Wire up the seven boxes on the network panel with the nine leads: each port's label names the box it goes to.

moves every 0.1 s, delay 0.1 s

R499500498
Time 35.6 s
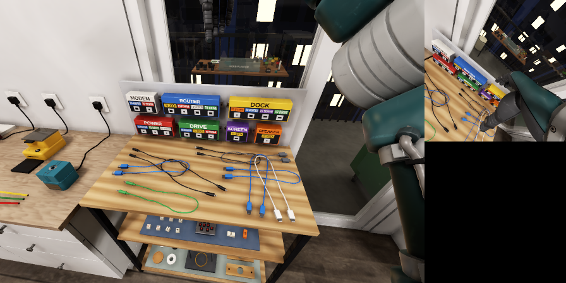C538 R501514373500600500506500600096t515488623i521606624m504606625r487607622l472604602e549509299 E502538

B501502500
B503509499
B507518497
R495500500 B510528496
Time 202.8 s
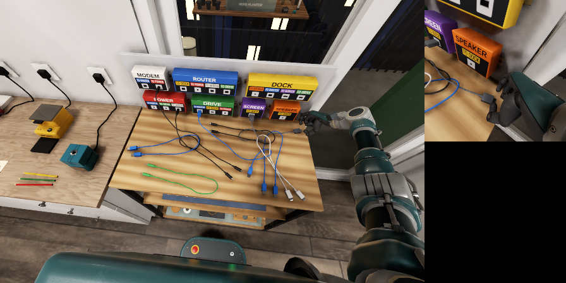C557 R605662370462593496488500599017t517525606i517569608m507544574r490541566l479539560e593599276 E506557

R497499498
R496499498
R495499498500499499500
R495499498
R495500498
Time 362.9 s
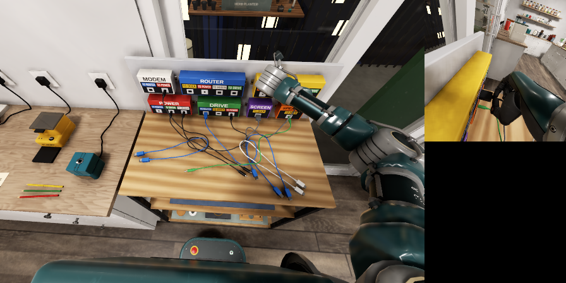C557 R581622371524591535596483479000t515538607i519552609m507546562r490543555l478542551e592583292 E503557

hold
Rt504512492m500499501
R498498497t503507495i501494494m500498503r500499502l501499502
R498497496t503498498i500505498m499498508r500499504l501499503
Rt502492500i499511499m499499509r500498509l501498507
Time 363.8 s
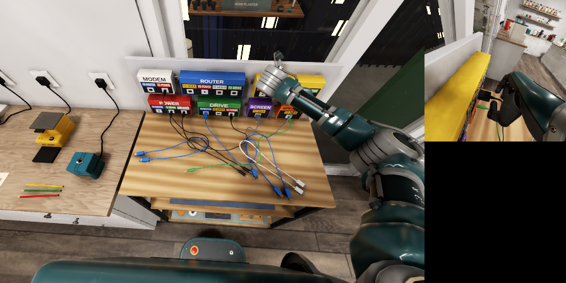C557 R581622371524591535596483479010t517529606i517565608m506543574r490541563l479540559e592583292 E503557

hold
Rr500499501
Rr500499501
R499498499
R498496497
R497491492e505494499
R497488485500499500500e513481497
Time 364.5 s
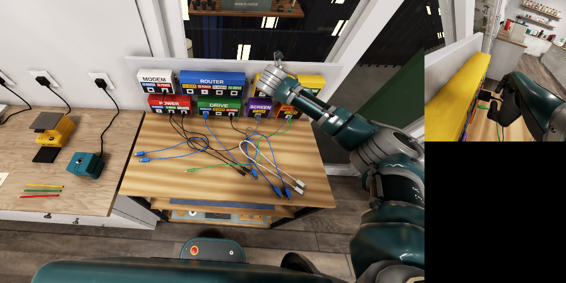C557 R580621370524591535596483479010t517530606i518564608m506543574r490540566l479539559e593582292 E503557

R498490479500494500500e520480490
R498494477500488500500e524488481
R499499480500484501500
R499501485499482501500
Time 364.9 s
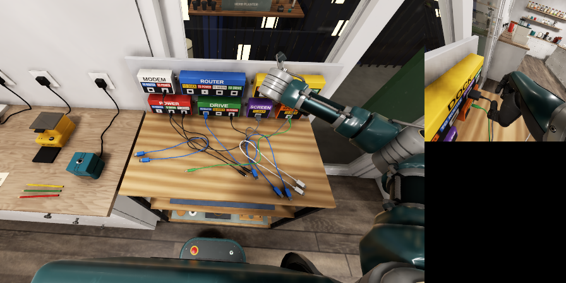C557 R580617362519590538598483491010t517530606i518564608m506543574r490540566l479539559e602576284 E503557

R499501488499481501500
R500501489500480501500
R500501488500480501500
R500502488500481501500
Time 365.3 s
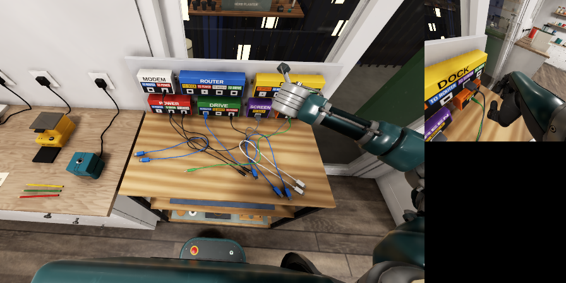C557 R579618358508591541597484516010t517530606i518564608m506543574r490540566l479539559e609574276 E503557

R500502489500481501500
R500503490499481501500
R500503490499481501500
R500503490500481501500
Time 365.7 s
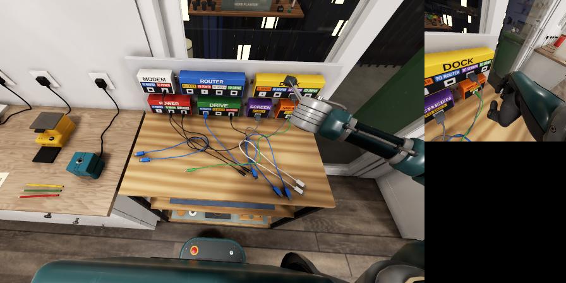C557 R579619353493591540587486547010t517530606i518564608m506543574r490540566l479539559e617569261 E503557

R501503489500481501500
R500503489499481501500
R500503490499481501500
R500504491500481501500
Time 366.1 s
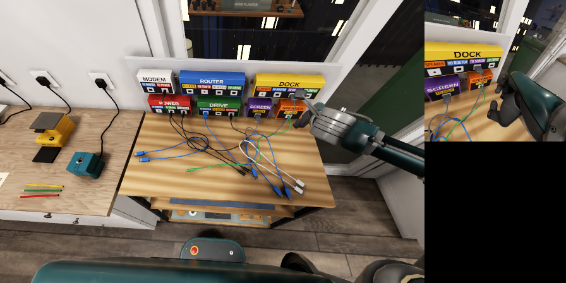C557 R579621349481592535570487570010t517530606i518564608m506543574r490540566l479539559e621564249 E503557

R500504491500481501500
R500504491500481501500
R500504491499481501500
R500505491499481500500
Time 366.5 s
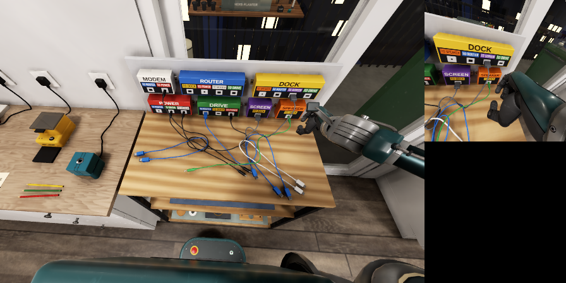C557 R579623345471592527547489587010t517530606i518564608m506543574r490540566l479539559e623560241 E503557

R499504491499481500500
R499505490499481500500
R500505491499480500500
R500505491500480500500
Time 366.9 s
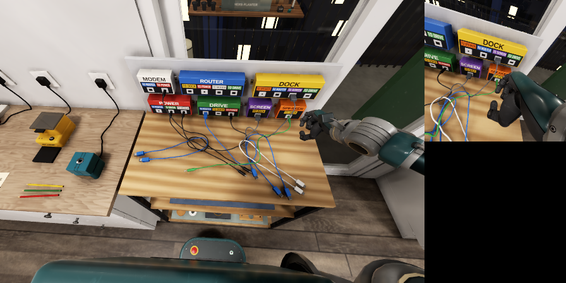C557 R579626340465592516520491597010t517530606i518564608m506543574r490540566l479539559e623557237 E503557

R499505492500481500500
R498505492499481500500
R497505491499480500500
R497505491499480500500
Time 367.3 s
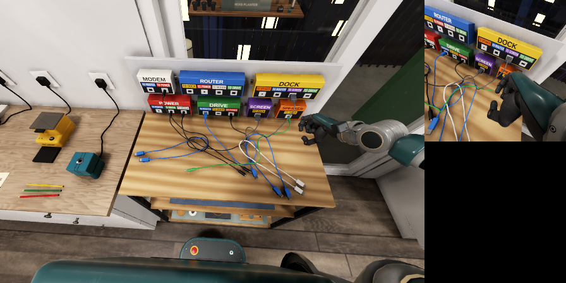C557 R579628337462592505492492599010t517530606i518564608m506543574r490540566l479539559e623558238 E503557

R497505491500480500500
R497505492500480501500
R497505492500480500500
R498505492500480500500e498505514
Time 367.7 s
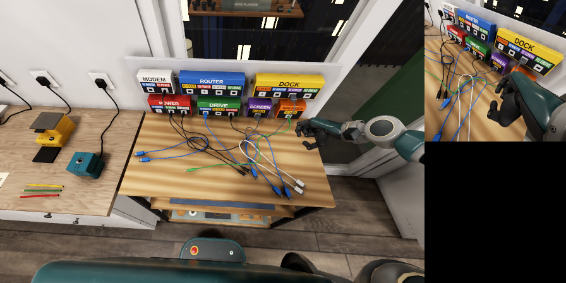C557 R579631334461592494467493594010t517530606i518564608m506543574r490540566l479539559e623559240 E503557

R498506492499481500500
R499506492499481499500
R498507491500481499500
R498506492500481499500
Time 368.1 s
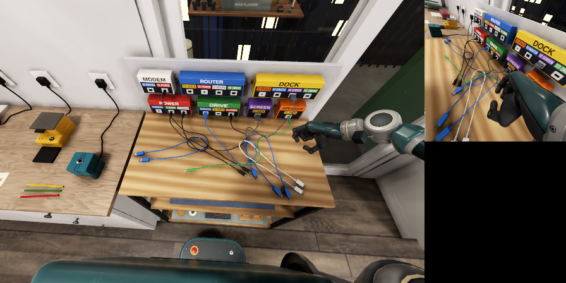C557 R579634330465592482441494581010t517530606i518564608m506543574r490540566l479539559e622562246 E503557

R498506492499481499500
R499507492499481499500
R499507492500481499500
R498507493500481499500
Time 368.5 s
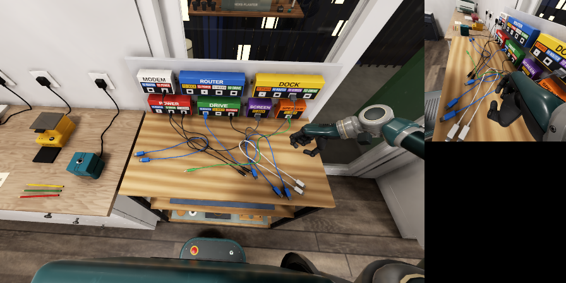C557 R578637326473592472421495561010t517530606i518564608m506543574r490540566l479539559e620566252 E503557

R498507493500481499500e493507520
R498507493500480499500e493505519
R498507492500481499500
R498508492500481499500
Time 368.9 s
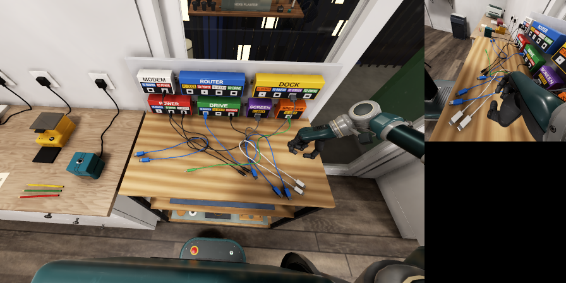C557 R579640323483593466406496535010t517530606i518564608m506543574r490540566l479539559e618568259 E503557

R498508493500481499500
R497508493500481499500
R498508493500481499500
R498508493500481499500
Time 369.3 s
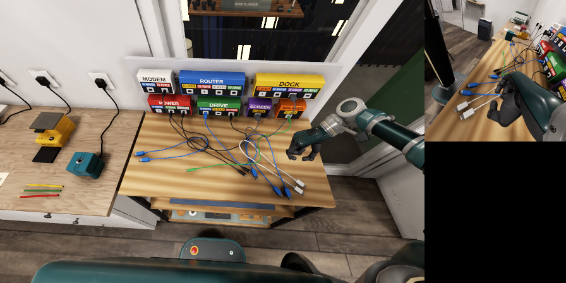C557 R578645320496593462400497503010t517530606i518564608m506543574r490540566l479539559e614572267 E503557

R498508494500481499500
R498508494500481499500
R498509493500481499500e491503514
R498509494501481499500e492502512
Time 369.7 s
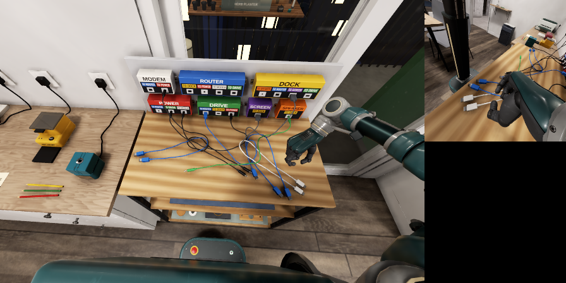C557 R579648318506593463402498478010t517530606i518564608m506543574r490540566l479539559e611574271 E503557

R498509495501481500500e491505513
R497509495500481500500e491505511
R498509495500481499500e491504511
R498509496501483499500
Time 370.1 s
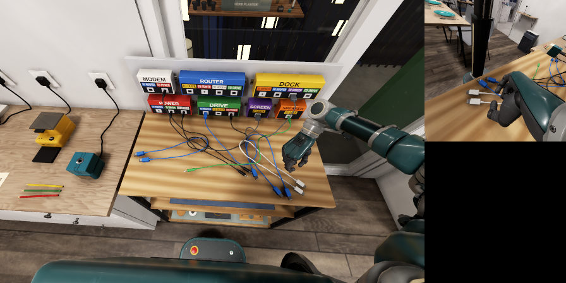C557 R579653316518593467415499448010t517530606i518564608m506543574r490540566l479539559e607576278 E503557

R498509496501485499500
R499508496500488500500
R499509498500491500500
R499509498501494500500
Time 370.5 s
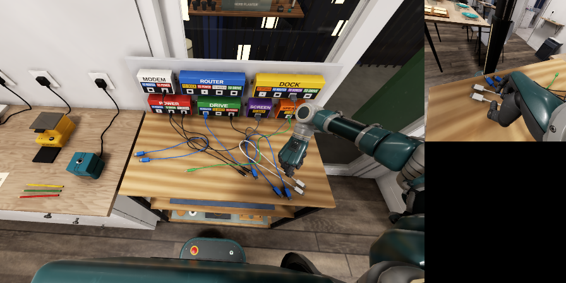C557 R579657315525593472427499431010t517530606i518564608m506543574r490540566l479539559e605578280 E503557

R499508498
R498506499
R499504499500500499500
hold
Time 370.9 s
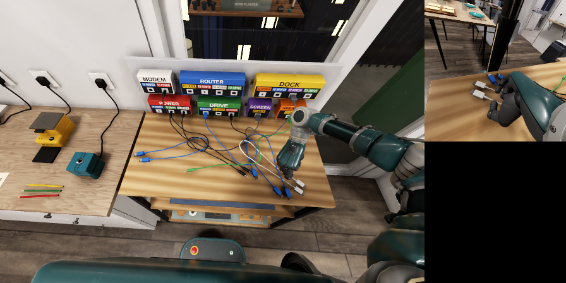C557 R578660315526593474430500428010t517530606i518564608m506543574r490540566l479539559e604579281 E503557

hold
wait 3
R498499500
hold
hold
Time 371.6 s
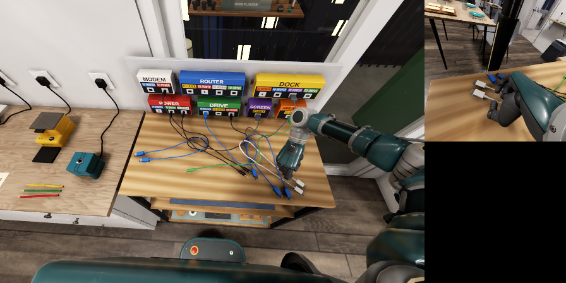C557 R578661315527593474430500428010t517530606i518564608m506543574r490540566l479539559e604579281 E503557

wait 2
R500500497t500503500i500497499
R502500495t500501500i500499500
R502501494t500503499i500497499m500500499r500500499
R502501494500500501500t500499500i500500501m500501500r500500501
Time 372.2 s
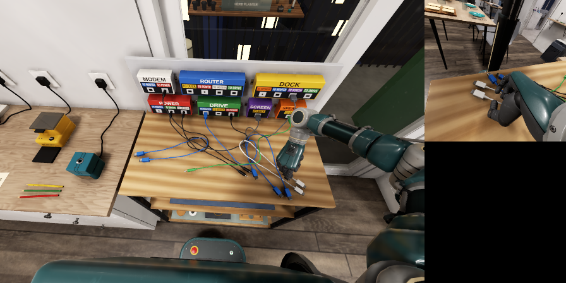C557 R579661314527593474430500428007t517531606i518563607m506543574r490540566l479539559e605579280 E503557

R502501495t500499501m500500501r500500501
R502501495t500499501
R501502495
R501502495
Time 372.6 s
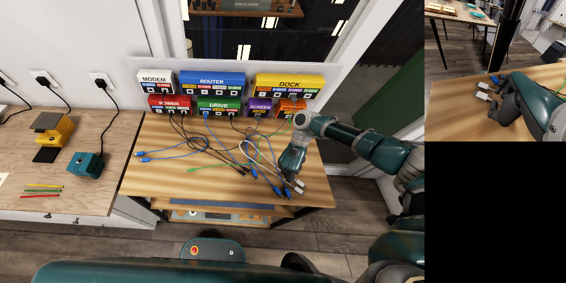C557 R580662312526593474430500428007t517531606i518563608m506543574r490540566l479539559e606579278 E503557

R501503496501500500500
R501503496
R500503496
R500504497
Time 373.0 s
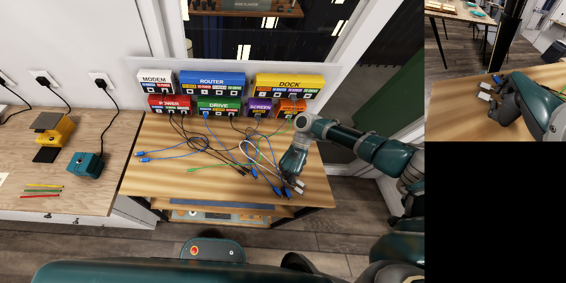C557 R581663310526593475430500428007t517531606i518563608m506543575r490540566l479539559e606580277 E503557

R500505498
R500505499
R499504499
R499503499
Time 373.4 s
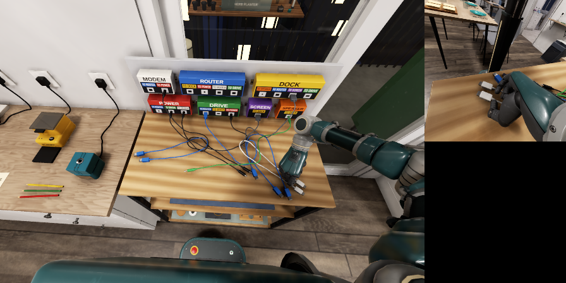C557 R581666310526593475430500428007t517531606i518563608m506543575r490540566l479539559e606581277 E503557

R499503499
R499503499
R499503499
R499502499
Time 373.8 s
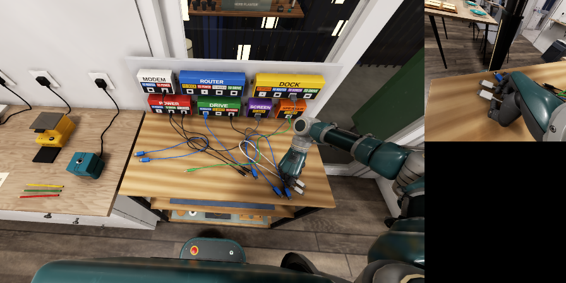C557 R581667310526593475430500428007t517531606i518563608m506543575r490540566l479539559e605582278 E503557

R499502499
R499502499
Ri500500499
R499499499
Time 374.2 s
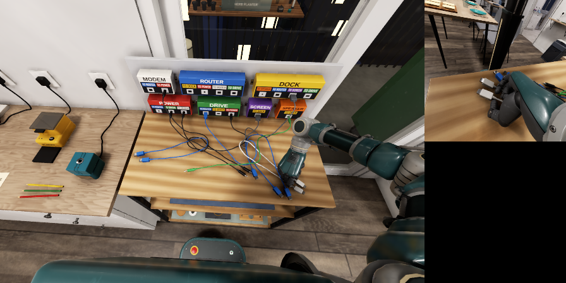C557 R581668310526593475430500428007t518531606i518563608m506543575r490540566l479539559e605582278 E503557

hold
hold
hold
Ri499500501
hold
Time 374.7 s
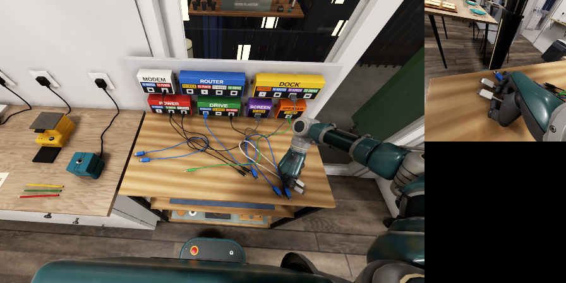C557 R581668310526593475430500428007t518531606i518563607m506543575r490540566l479539559e605582278 E503557

hold
Rt500502500i500498500
Rt500505500i501495500
Ri501495500
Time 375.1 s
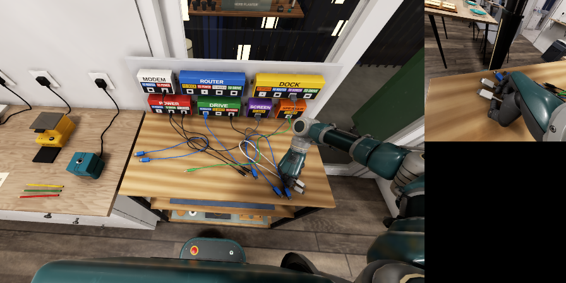C557 R581668310526593475430500428006t518532606i518562608m506543575r490540566l479539559e605582278 E503557

Ri501495500
Ri500495500
Rt500501500i500495500
Rt500502500i500495500
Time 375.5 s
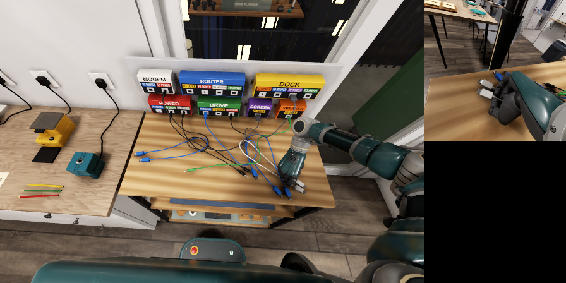C557 R581668310526593475430500428000t518536606i519556608m506543575r490540566l479539559e605582278 E503557

Rt500503500i500497499
Rt500504498i501495497m500500499r500500499
R500501499t501507496i502491495m500500497r500500497l500500498
Rt500504497i501494497
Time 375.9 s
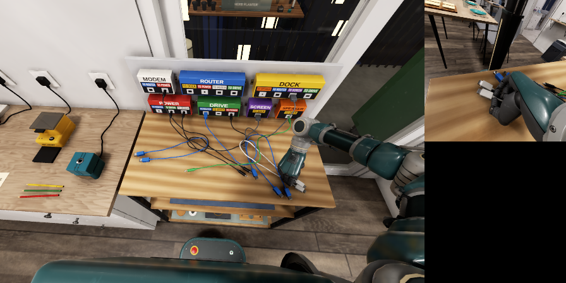C557 R581668310526593475430500428000t517537606i519554608m507543574r490540566l479539559e605582278 E503557

Rm500500497r500500497l500500498
Rr500501498l500500498
Rt501506497i501494497m500501498
R499501500
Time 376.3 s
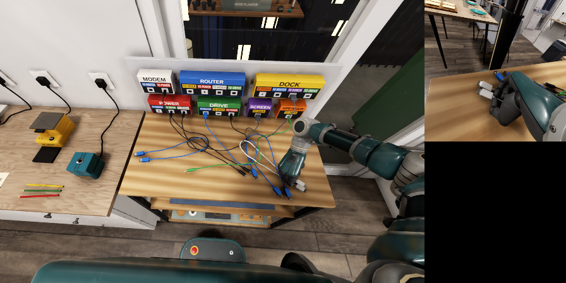C557 R581668310526593475430500428000t517536606i519553608m507543571r490540563l479540557e605582278 E503557

Rt501507496i501493496m500500498r500501498l500501499
hold
Rt501509496i502492496m500500498
hold
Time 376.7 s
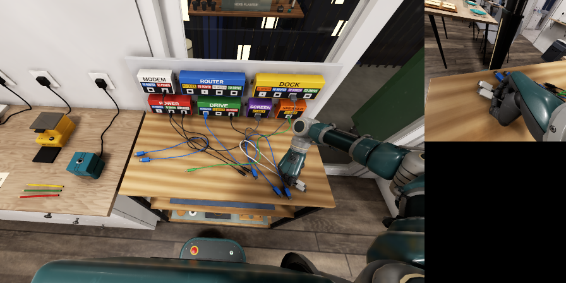C557 R581668310526593475430500428000t518537606i519552608m507544569r490542561l478540555e605582278 E503557

Rt501510495i501491494r499500499l501500499
hold
Rt501511494i498490494m500500499r500500498l500500499
R499500499500500501500
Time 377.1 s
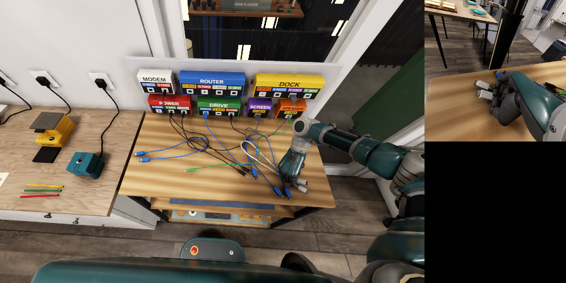C557 R581668310526593475430500428000t517537606i522552608m507544567r490542560l479541554e605582278 E503557

Rt502512493i501489493m500500498r500501499l500500499
hold
Rt503513492i503488492r500501499l500501499
hold
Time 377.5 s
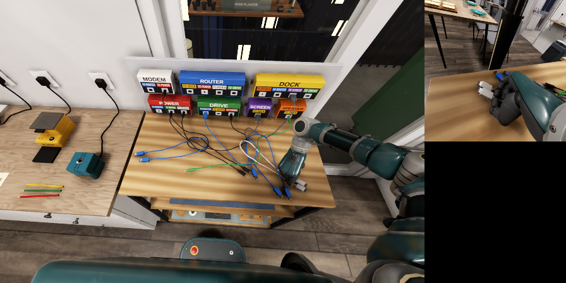C557 R581668310525593475430499428000t517537606i519552608m507544565r490542558l478541553e605582278 E503557

R498498499t502515491i503487491m500501499r500500499l500501499
R499489499500502499500
R500481500500505500500i503486491m500501498r500500499l501500499
R500480500500510500500t502513492i502488492r500501498
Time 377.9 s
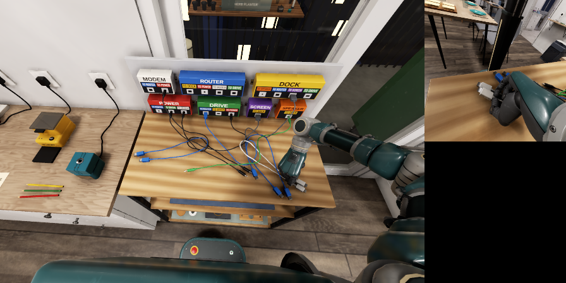C557 R581666310525593474429500429000t517537606i519552608m507545564r490542557l478542552e606581277 E503557

R500483500500515500500t502509496i502492496l500500499
R500486501500518500500t501508496i501493496m500500499
R500488501501519500500
R500488501501519501500
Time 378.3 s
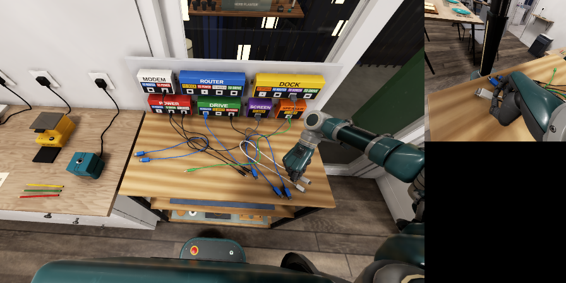C557 R581658310518594470415500448000t517537607i519552608m507545563r490543556l478542551e611577271 E503557

R501488501500519501500t502508496
R501489501500519500500
R501490501501519500500
R501490501501519500500e509490486
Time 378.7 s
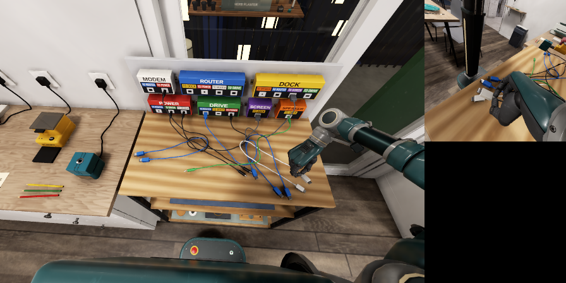C557 R582654311509594467404499471000t517537607i519552608m507545562r490543556l478542551e613575267 E503557

R501489501500519500500
R501489502500520500500
R501489501501520500500
R501489501501519500500
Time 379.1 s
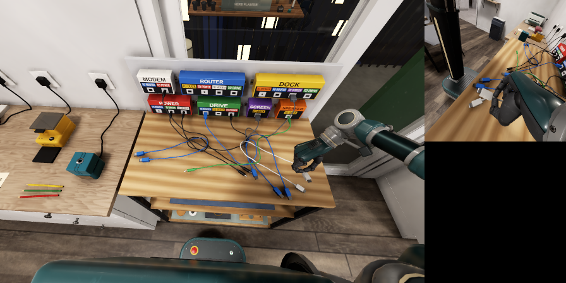C557 R582649312498594466400499504000t517537607i519552608m507545562r490543556l478542551e618570258 E503557

R501489501501519501500
R501490502501519501500
R502490502500519500500
R502490502500519500500
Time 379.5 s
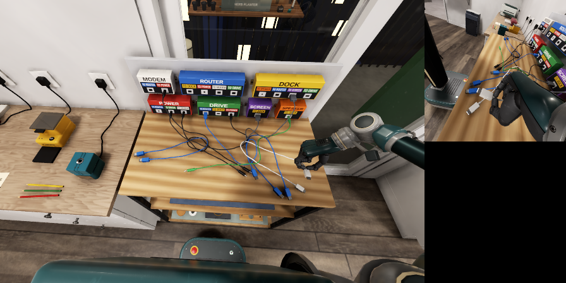C557 R583645313488594469405499532000t517537607i519552608m507545562r490543556l478542551e621566250 E503557

R501490502501519500500
R501490502501519499500
R501489503500519500500
R502490503500519500500
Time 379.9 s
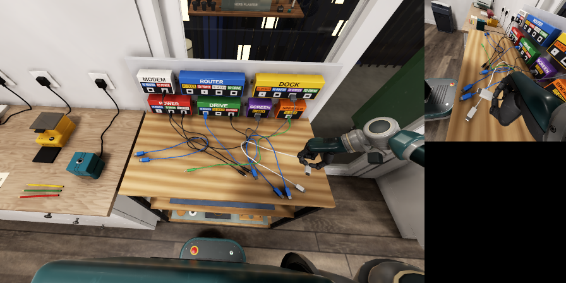C557 R583641315480595474419499558000t517537607i519552608m507545562r490543556l478542551e623562242 E503557

R502491503501519500500
R501491503501519499500
R501490503501519499500
R502490503501519500500
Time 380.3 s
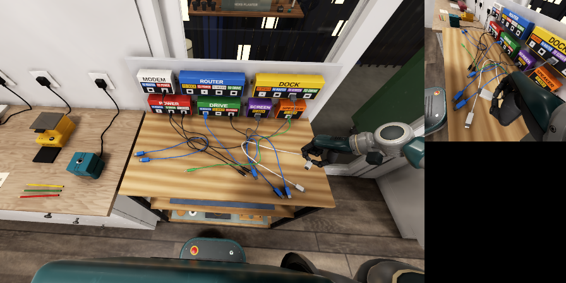C557 R584637317474595482439498579000t517537607i519552608m507545562r490543556l478542551e623557235 E503557

R502491504500519500500
R501492504500519499500
R501492505500519499500
R502491505500520500500
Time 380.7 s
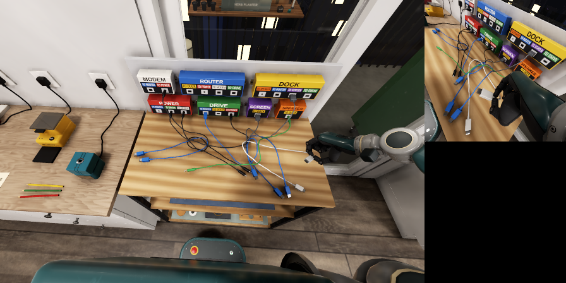C557 R585634319471595489460498592000t517537607i519552608m507545562r490543556l478542551e623554231 E503557

R502492505500520499500
R502493505500519499500
R501493505501519499500
R501493506501520499500
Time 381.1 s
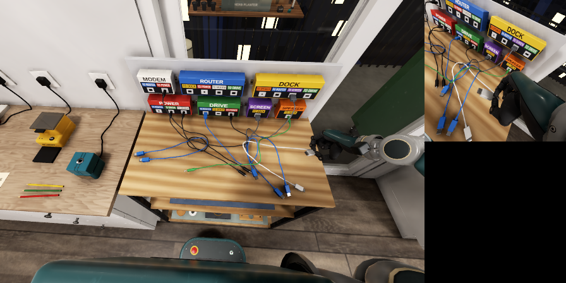C557 R587630323470595499491498600000t517537607i519552608m507545562r490543556l478542551e623550227 E503557

R501493506500520499500
R501493507500520500500
R501493507500520499500
R501495507500520499500
